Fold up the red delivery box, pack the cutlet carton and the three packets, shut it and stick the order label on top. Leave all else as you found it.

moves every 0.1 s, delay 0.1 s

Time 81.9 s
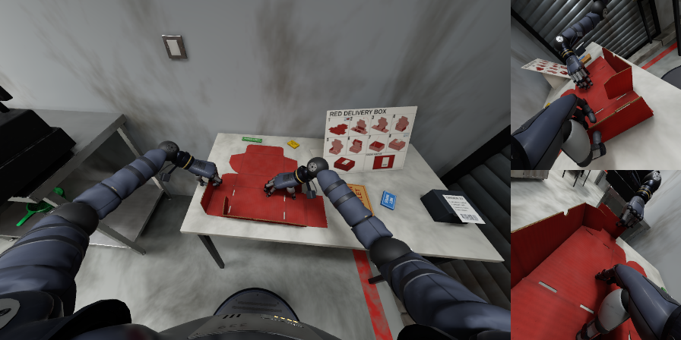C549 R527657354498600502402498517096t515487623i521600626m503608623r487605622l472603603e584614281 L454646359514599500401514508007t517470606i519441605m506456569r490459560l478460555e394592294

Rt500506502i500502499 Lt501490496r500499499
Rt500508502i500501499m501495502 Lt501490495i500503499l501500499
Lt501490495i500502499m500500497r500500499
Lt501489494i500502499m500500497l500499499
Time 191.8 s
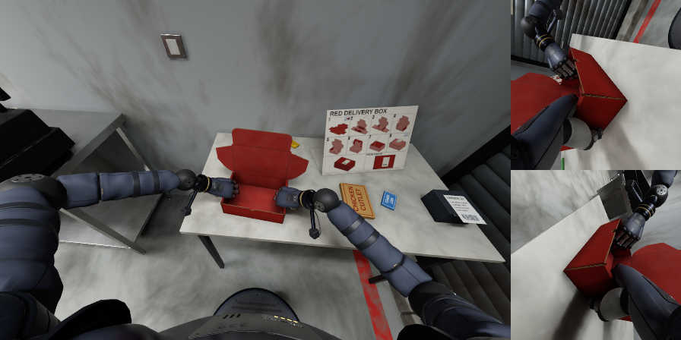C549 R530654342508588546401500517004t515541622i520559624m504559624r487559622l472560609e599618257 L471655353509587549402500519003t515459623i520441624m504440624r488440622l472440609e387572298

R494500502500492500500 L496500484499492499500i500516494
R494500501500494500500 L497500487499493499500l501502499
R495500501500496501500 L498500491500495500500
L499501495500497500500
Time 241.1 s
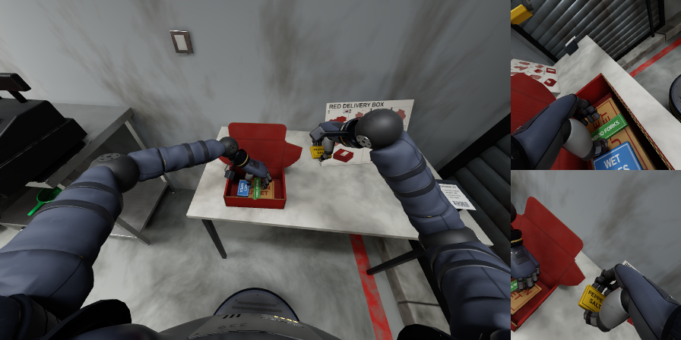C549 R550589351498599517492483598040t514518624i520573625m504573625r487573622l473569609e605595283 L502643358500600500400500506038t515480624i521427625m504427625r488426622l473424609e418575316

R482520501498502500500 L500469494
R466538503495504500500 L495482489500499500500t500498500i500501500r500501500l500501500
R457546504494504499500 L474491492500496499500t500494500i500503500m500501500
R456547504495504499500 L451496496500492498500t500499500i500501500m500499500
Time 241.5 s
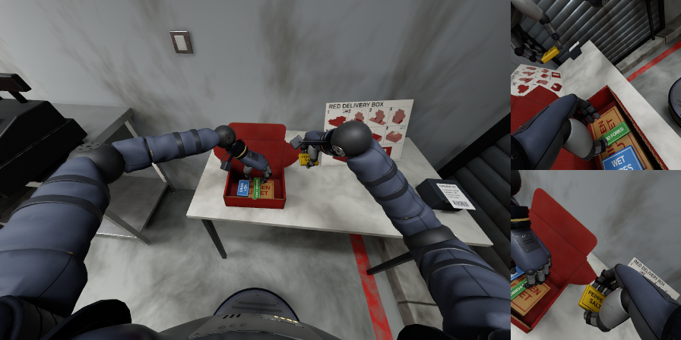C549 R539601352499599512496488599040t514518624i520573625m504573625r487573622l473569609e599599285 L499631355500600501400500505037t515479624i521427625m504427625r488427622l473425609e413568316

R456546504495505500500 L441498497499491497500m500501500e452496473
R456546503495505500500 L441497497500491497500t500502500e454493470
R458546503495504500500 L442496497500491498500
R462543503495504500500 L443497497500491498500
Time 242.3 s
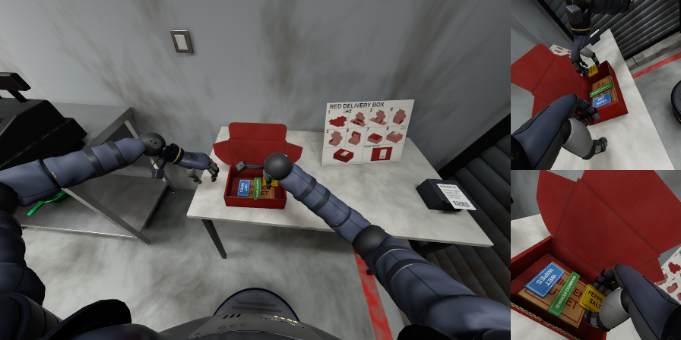C549 R512631354500600500506500600040t514518624i521573625m504573625r487573621l473569609e574611287 L449629353507600503403508477035t515478624i521428625m504428625r488427622l473425609e378564289

L467498499
Rr500499500 L489500500
L500501501499500501500
hold
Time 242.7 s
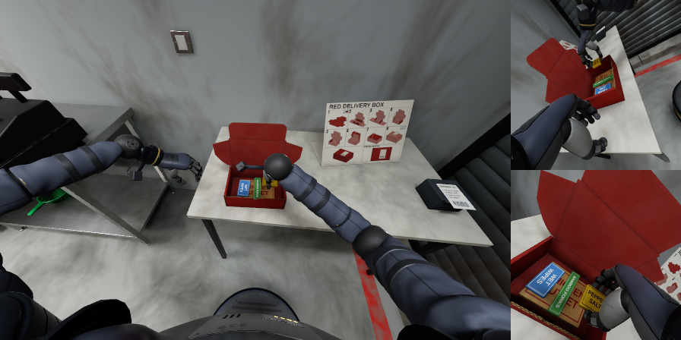C549 R512631354500600500506500600040t514518624i522573625m504573625r488574621l473569609e574611287 L437628352509600503404509472035t515478624i521428625m504428625r488427622l473425609e372562280

R501500500
hold
hold
Rt501514498i499493499
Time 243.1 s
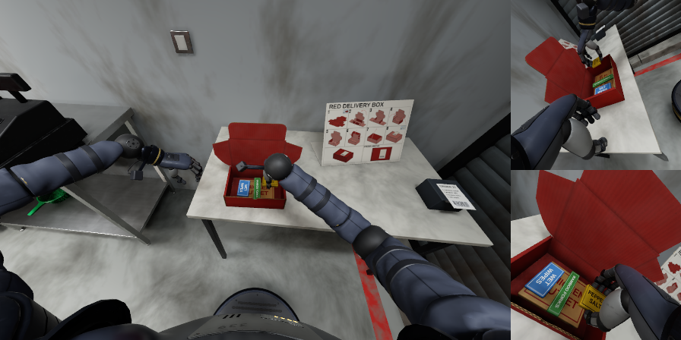C549 R512631354500600501506499600040t514518624i522573625m504573625r488574621l473569609e574611287 L437628352508600503404509472035t515478624i521428625m504428625r488427622l473425609e372562281

R499500500
R499500500
hold
hold
R500515505
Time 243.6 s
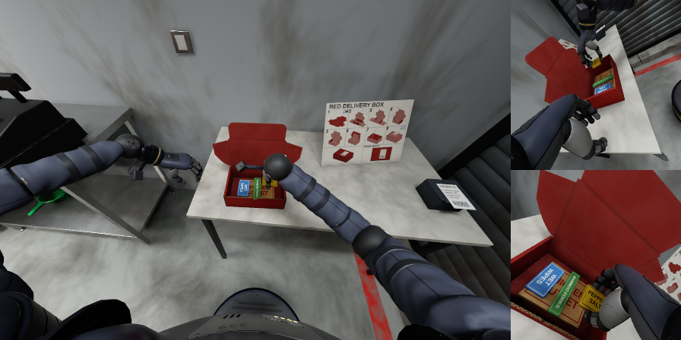C549 R512631354500600500506500600040t514518624i521573625m504573625r488574621l473569609e574611287 L437628352508600503404508472035t515478624i521428625m504428625r488427622l473425609e372562281

R500531510
R501536507e500506493
R500532503500501500500e501506493
R500525500
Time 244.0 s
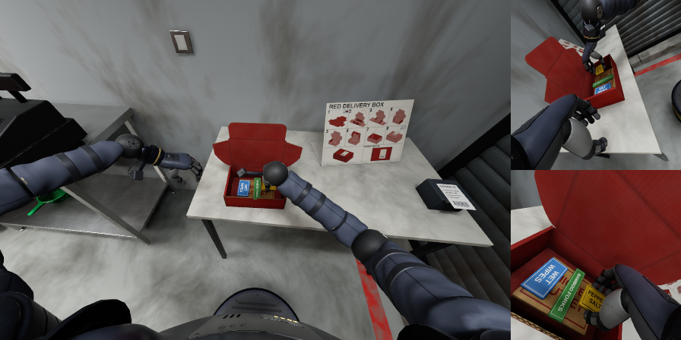C549 R512643357500600500506500600040t514518624i521573625m504573625r488574621l473569609e574613285 L437628352508600502404508472035t515478624i521428625m504428625r488427622l473425609e372562281

R500517499 L500499499
R500509499
R500504500
hold
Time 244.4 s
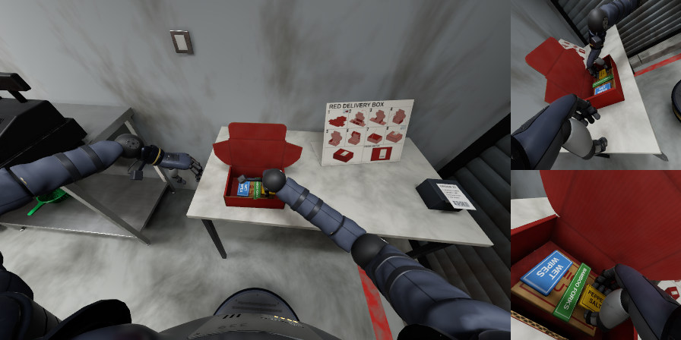C549 R512650357500600500507500600040t514518624i521573625m504573625r488574621l473569609e573615283 L437628352508600503404508472035t515478624i521428625m504428625r488427622l473425609e372562281

hold
hold
Rt501507499i500496499m500498499r500499500 L509492501502494498500t500504500i500496500m500496500r500496500l500496500
Rt500501500i500499500m500499500r500499500 L518483503504489497500
Rt500498500i500502500m500501500r500502500l500502500 L520479503505487496500t500504500
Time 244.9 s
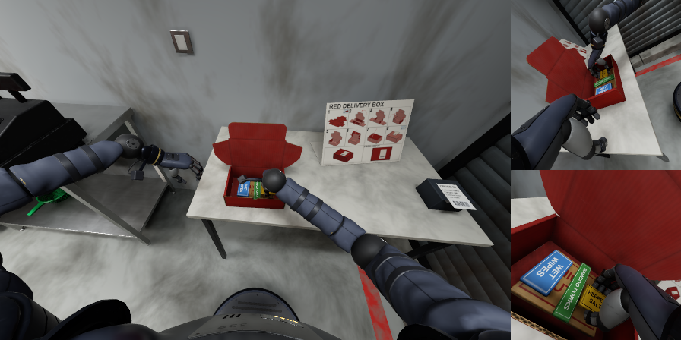C549 R512650357500600500507500600041t515518624i521573625m504573625r488574621l473569609e573615283 L439627352509600504406510468037t515479624i521427625m504427625r488427622l473424609e372562280

R501497499t500497500i500503500m500503500r500503500l500503500 L520479502505487496500
R500488500t500497500i500504500m500504500r500505500l500505500 L521480502504487496500m500499500
R500476500t500496500i500505500m500506500r500506500l500509500 L521481503504487497500
R500465500t500498500l500510500 L520481503505487497500
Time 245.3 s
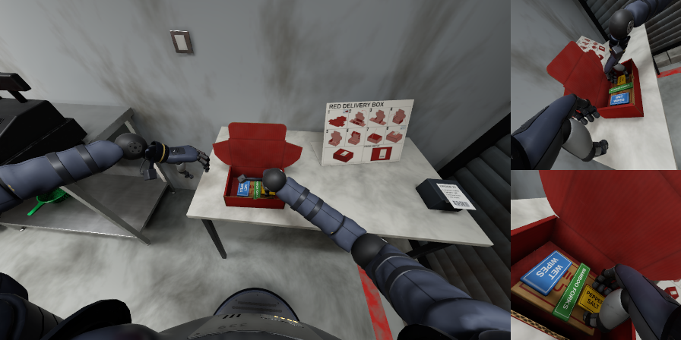C549 R512648357500600500507500600047t515515624i521576625m504576625r488577622l473572610e573615283 L448617354513598513414518452043t515483624i521424625m504424625r488423622l473421609e370559279

R500460499l500508500 L520480503505486496500
R499468494e502491510 L521480503504486496500
R500480490500498500500t500506500i500496500m500495500r500496500l500497500 L521480503504487496500
R505487492500487500500i500495500m500490500r500490500l500490500 L521480503505487496500
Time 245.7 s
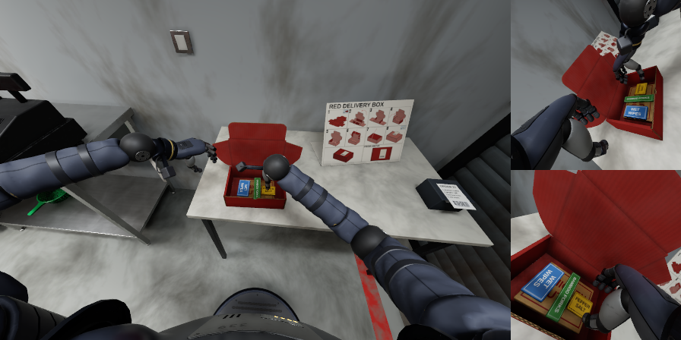C549 R512633356500600501507499600053t515512624i521580625m504581625r488581622l473583610e574611288 L457609356514596523427526437044t515483624i521424625m504423625r488423622l473421609e371558280

R509488495499476500500t500506500i500495500m500495500r500495500 L521480503505487496500
R512488497499471500500t500504500i500495500m500495500r500495500l500497499 L522480503505487496500e510505515
R512488497500470500500t500504500i500495500m500497500r500497500l500499500 L521481503504486497500e513504519
R511488498500470500500t500504500 L521480504505486496500
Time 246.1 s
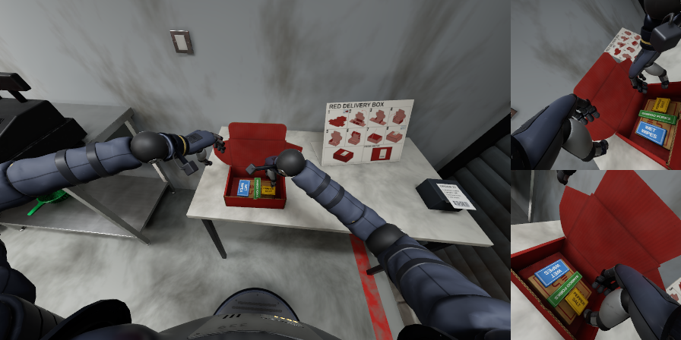C549 R515627353501600500476500597040t515519624i521574625m504573625r488574622l473573609e583608287 L466600357515594532442535426044t515483624i521424625m504423625r488423622l473421609e374560285

R510488498500470501500t500502500i500499500l500499500 L520479504505487496500
R511493498500470501500t501507499i500496499m500498499 L518481506504487496500
R512499497500470500500t500501500i500499500m500500499 L518481510504487497500
R511506497499470500500m500501500 L517481513505487497500
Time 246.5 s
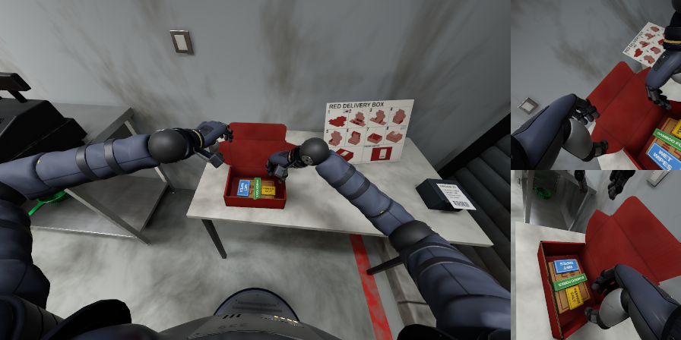C549 R520623352500600501436500576032t515523624i521570625m504570625r488571622l473573609e594601287 L475591360513590541461543419044t515483624i521424625m504423625r488423622l473421609e382562295

R511511498499470500500m500501501 L516482514505488497500
R511514497500470500500i500501500 L516482515504488497500
R511514497500470500500 L516481515504487497500e530495524
R511514497500470500500 L516481514505487497500
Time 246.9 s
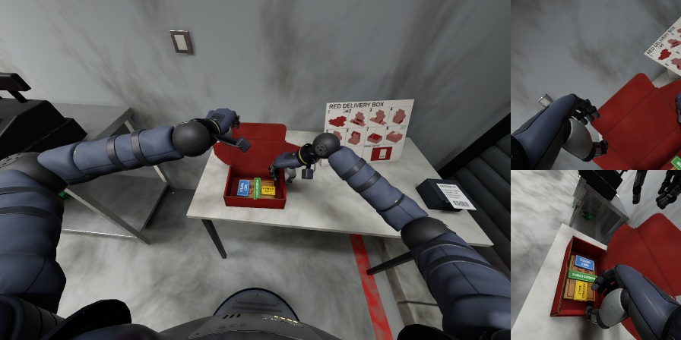C549 R524627351500600500408500540032t515523624i521570625m504571626r488571622l473573609e598598287 L482583366508587549479550416044t515483624i521424625m504423625r488423622l473421609e394564306

R510512497500472500500 L515482513505489497500
R505507498500483500500 L509489508503493498500
R501502499500494500500
hold
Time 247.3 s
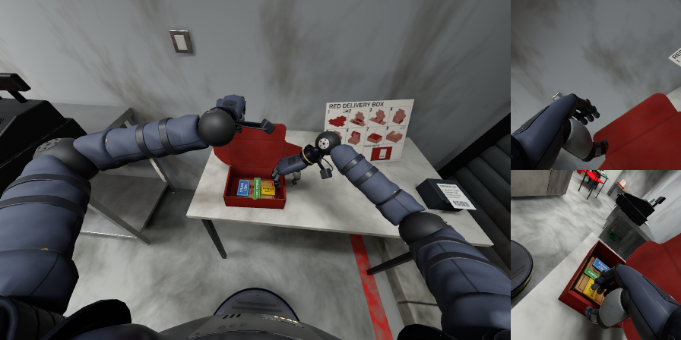C549 R528632350500600500400500504032t515523624i521570625m504570626r488571622l473573609e597597289 L488575372504583555495555417044t515483624i521424625m504423625r488423622l473421609e405562313

hold
hold
hold
R501501501
